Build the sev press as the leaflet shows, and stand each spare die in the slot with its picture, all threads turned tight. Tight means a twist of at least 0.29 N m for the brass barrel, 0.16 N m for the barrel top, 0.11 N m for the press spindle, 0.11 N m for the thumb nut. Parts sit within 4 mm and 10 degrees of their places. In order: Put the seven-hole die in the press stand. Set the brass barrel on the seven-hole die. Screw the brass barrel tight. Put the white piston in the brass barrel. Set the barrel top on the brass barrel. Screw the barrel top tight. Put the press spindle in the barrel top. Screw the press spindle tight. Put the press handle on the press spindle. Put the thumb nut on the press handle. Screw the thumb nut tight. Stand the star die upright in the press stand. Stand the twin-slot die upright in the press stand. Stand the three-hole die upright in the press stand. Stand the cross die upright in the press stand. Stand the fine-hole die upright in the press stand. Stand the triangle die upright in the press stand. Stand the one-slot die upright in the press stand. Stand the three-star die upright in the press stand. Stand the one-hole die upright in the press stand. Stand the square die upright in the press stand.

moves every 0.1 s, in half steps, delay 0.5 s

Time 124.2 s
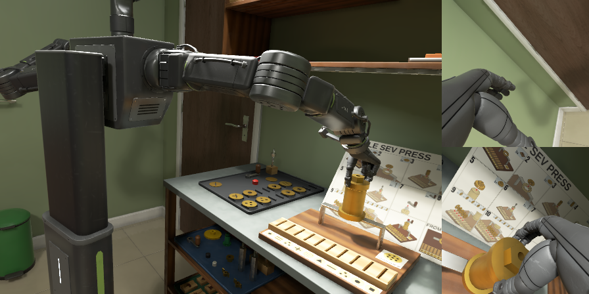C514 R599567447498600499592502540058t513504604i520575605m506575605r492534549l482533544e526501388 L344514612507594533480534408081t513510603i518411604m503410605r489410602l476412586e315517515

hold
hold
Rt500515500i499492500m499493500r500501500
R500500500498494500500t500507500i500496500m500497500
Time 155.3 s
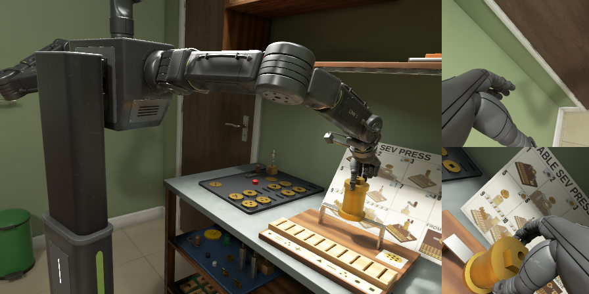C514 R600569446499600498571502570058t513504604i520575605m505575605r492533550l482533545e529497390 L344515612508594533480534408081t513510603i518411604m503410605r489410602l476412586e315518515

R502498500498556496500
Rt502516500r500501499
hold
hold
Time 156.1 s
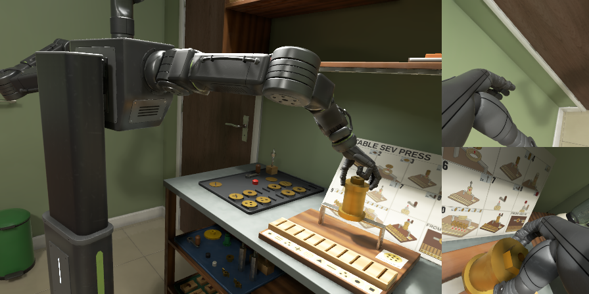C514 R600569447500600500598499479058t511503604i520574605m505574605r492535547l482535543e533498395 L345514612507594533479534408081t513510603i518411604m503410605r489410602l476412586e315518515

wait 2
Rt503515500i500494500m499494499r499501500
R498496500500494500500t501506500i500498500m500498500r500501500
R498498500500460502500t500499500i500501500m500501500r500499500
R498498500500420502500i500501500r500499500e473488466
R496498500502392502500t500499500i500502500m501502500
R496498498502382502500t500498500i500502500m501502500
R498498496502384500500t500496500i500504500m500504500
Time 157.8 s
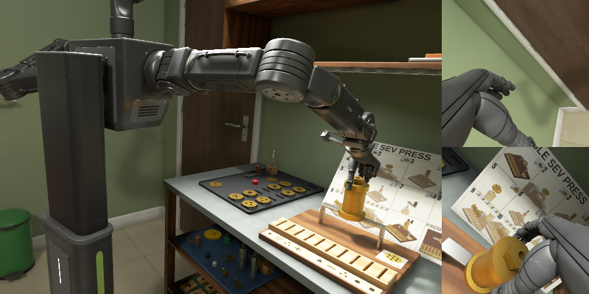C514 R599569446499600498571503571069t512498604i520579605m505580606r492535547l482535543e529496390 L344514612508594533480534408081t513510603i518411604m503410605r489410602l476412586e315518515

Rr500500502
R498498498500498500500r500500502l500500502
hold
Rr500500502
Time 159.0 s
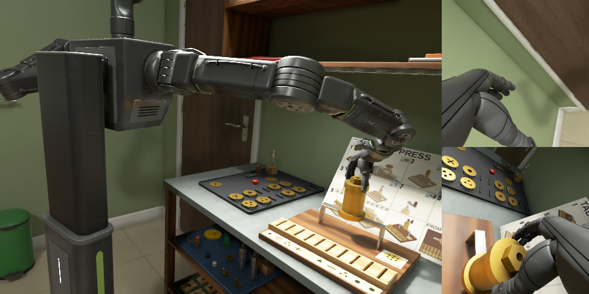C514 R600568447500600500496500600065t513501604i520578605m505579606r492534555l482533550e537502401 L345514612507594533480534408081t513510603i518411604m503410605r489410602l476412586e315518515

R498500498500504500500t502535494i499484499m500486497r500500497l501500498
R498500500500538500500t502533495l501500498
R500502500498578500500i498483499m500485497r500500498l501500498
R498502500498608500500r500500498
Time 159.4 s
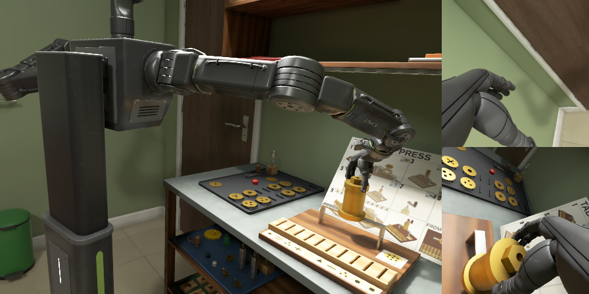C514 R600568447500600500496500600062t512501605i520576605m505576606r492534555l482533550e537502401 L345514612507594533480534408081t513510603i518411604m503410605r489410602l476412586e315518515

R500502500500616498500m500485498r500500498l500500498e457476446
R500502500502614498500
R500502500502608498500t504531494r500500498l500500498
R500502502502604498500
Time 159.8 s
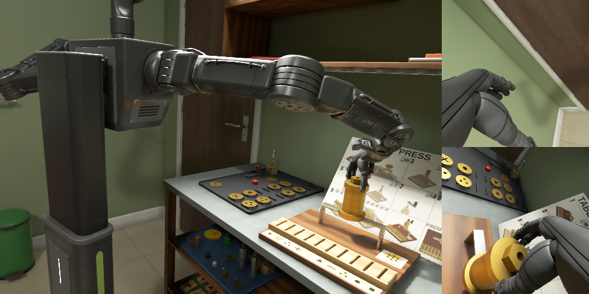C514 R600568446500600499506501600057t512505605i521575605m505575605r492534553l483533548e536502400 L345514612507594533479534408081t513510603i518411604m503410605r489410602l476412586e315518515

R500502502502610498500
R502502502502612498500r500501498l500501499
R504500500500588496500
R504500498500552496500t509530495m499484498l500501499
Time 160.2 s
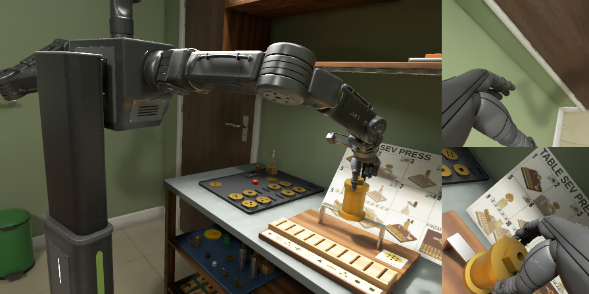C514 R599568447499600498565502576057t512505605i521575605m505575605r492534550l482533546e530498391 L344515612508594533480534408081t513510603i518411604m503410605r489410602l476412586e315518515

hold
Rt512532495r499501499l500501499
hold
Rt514532495m498486498
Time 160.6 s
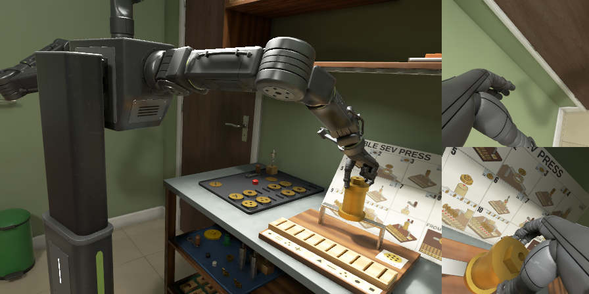C514 R599569447499600500597501525057t508505604i521575605m506576605r492534548l482534544e529495390 L344514612507594533480534408081t513510603i518411604m503410605r489410602l476412586e315518515

Rt508518499i498491500m499492499
R502500500500504500500t500502500i500499500m500499500
Rt499499500i500501500m501501500r501500500
Rt500499500i500502500m500502500
R500498500t501499500i500502500m500503500
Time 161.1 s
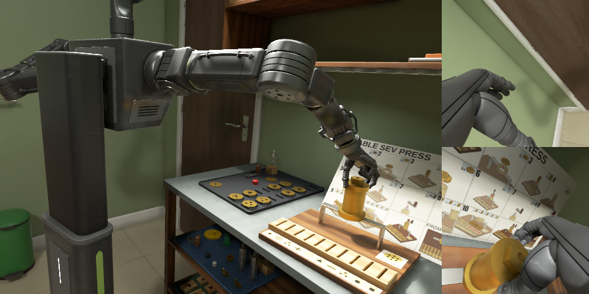C514 R600569447500600500599500511057t507505604i522574605m506574605r491535547l482535543e530496392 L344514612508594533480534408081t513510603i518411604m503410605r489410602l476412586e315518515

R498490500t501499500i500503500m500503500
R498480500t503493500i499507500m500507500r499500502l500498502
R498468500t505491500i499508500m500507500r499499503l500499502
R500464500t505495501i499505500m499504500r500499506l500499505
R500466500i499502500r500499505e495504492
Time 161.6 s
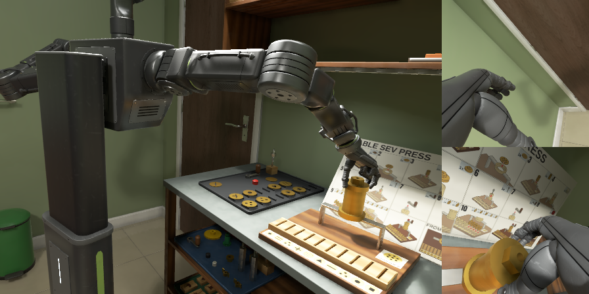C514 R600569447500600500600500510061t506501604i522575605m506576605r492535547l482535543e530496392 L344514612508594533480534408081t513510603i518411604m503410605r489410602l476412586e315518515

R500474498t502502501i499500500l500500502
Rr500500502l500500501
Rr500500502l500500501
hold
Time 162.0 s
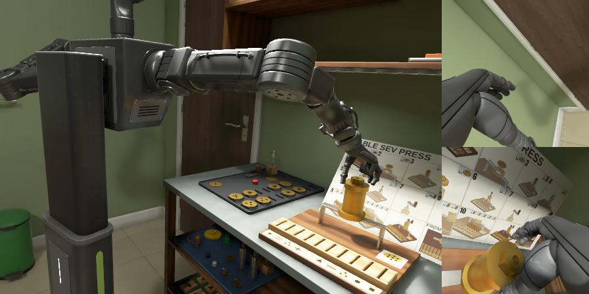C514 R600565447500600500600500509077t510494604i521583605m506583605r491534549l482534545e529496391 L345514612507594533480534408081t513510603i518411604m503410605r489410602l476412586e315518515

Rl501500501
Rl501499501
Rl501500501
R498492500l500500501
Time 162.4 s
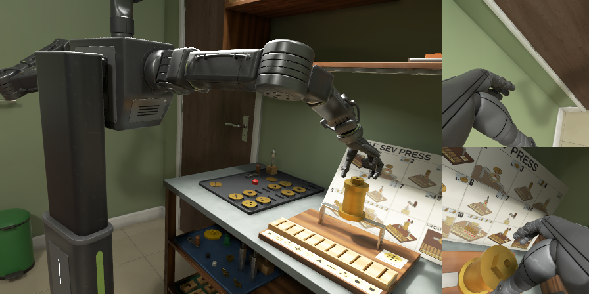C514 R600561447500600500600500509076t512495605i520584605m505584605r492534554l481533548e528496390 L344514612507594533480534408081t513510603i518411604m503410605r489410602l476412586e315517515

R498484500
R500472500
R500466500
R500466500
R498470500
hold
R500490498
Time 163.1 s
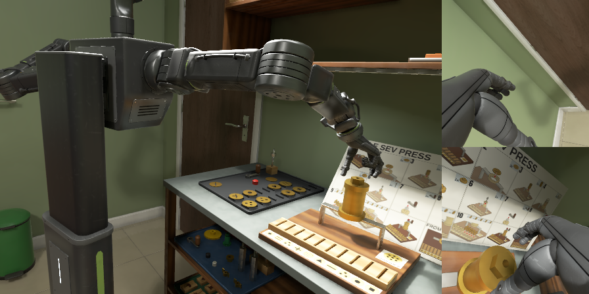C514 R600560447500600500600500509076t512495605i520584605m505584605r492534555l482533550e528496390 L345514612507594533480534408081t513510603i518411604m503410605r489410602l476412586e315517515

hold
hold
hold
B500500501
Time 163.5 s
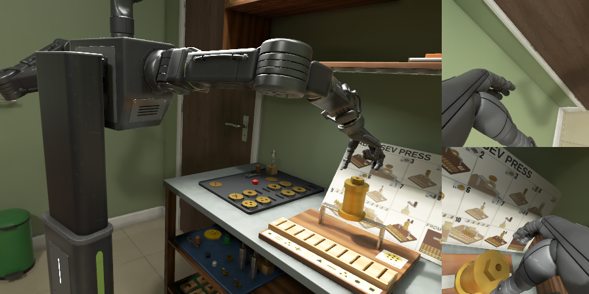C514 R600554447500600500600500509076t512495605i520584605m505584605r492534555l482533550e527495389 L344514612507594533480534408081t513510603i518411604m503410605r489410602l476412586e315517515

B501506509
B503517525
B505530543
R489492511 B505539556
B506543561
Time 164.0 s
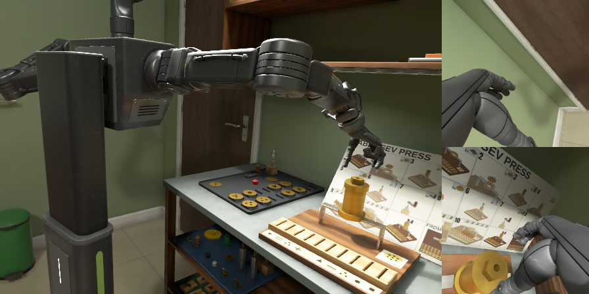C514 R600554447500600500600500509076t512495605i520584605m505584605r492534555l482533550e527495389 L344514612507594533480534408081t513510603i518411604m503410605r489410602l476412586e315517515

B506540559
B505533549
B503522532
B501509513
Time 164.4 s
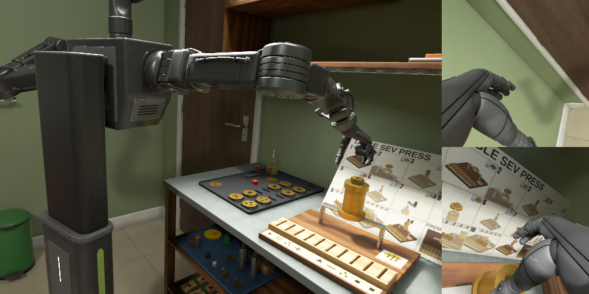C514 R597555462500600501599500516076t512495605i520584605m505584605r492534555l482533550e527495401 L332513610505594534486534407081t513510603i518411604m503410605r489410602l476412586e307517512

hold
hold
hold
hold
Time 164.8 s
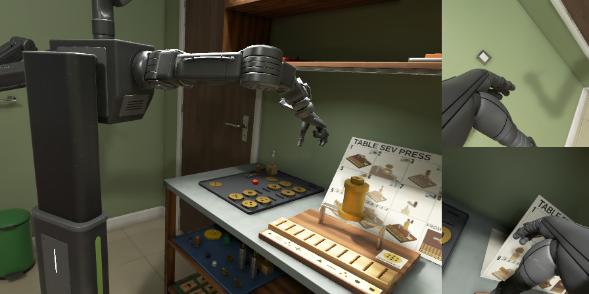C514 R580553506501600499595500532076t512495605i520584605m505584605r492534555l482533550e524495431 L292516607500594534502534406081t513510603i518411604m503410605r489410602l476412586e288517504

hold
hold
hold
hold
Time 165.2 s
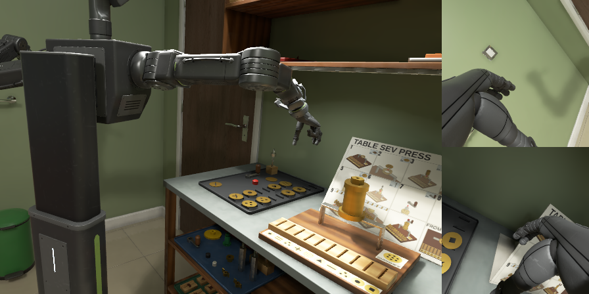C514 R579554509500600500594500534076t512495605i520584605m505584605r492534555l482533550e523495435 L290514604499594534504534406081t513510603i518411604m503410605r489410602l476412586e285517503

hold
hold
hold
R497500512500498500500t500502500i500497500m500496500
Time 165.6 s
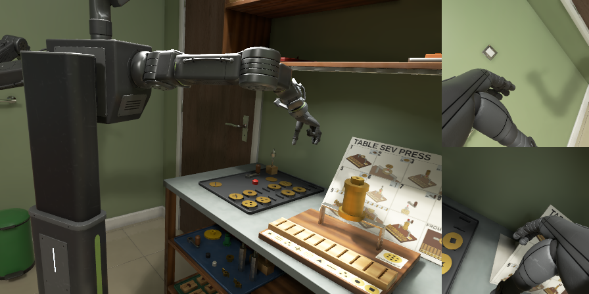C514 R578554510500600500594500534076t512495605i520584605m505584605r492534555l482533550e523495435 L289515605499594534504534406081t513510603i518411604m503410605r489410602l476412586e285517503

R495502527500496500500t500507500i500491500m500491500
R493504555500492500500t500510500i500488500m500488500
R490508581500490500500t500509499i500489500m500488500
R485514612500486500500t500509499i500495500m500495500
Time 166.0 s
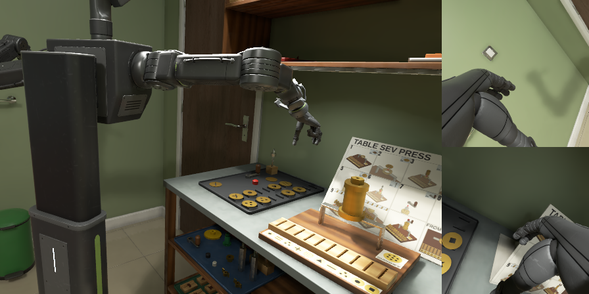C514 R578554510500600500594500534076t512495605i520584605m505584605r492534555l482533550e523495435 L289514604499594534504534406081t513510603i518411604m503410605r489410602l476412586e285517503

R481520632500484500500t500503500i500495500m500495500
R478526645500482500500t500504500
R478532647500480500500t500504500i500498500
R478536649502480500500t501514498i499494499m500494498r500500498l500500498
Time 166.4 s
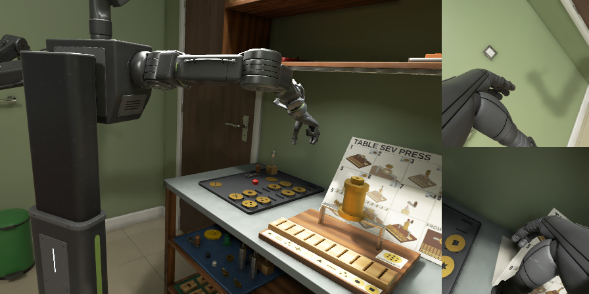C514 R578554514500600500593500536061t513502605i520575605m505575605r492534555l482533550e524496438 L289514604499594534504534406081t513510603i518411604m503410605r489410602l476412586e285517503

R478538649502480498500t500501500i500499500m500499500r500500501l501500500
R478538647502480498500t500498500m500501500r500500501e503534632
R478540647502480498500m500503501r500500501l500500501e493530637
R480542645502480498500i500501500
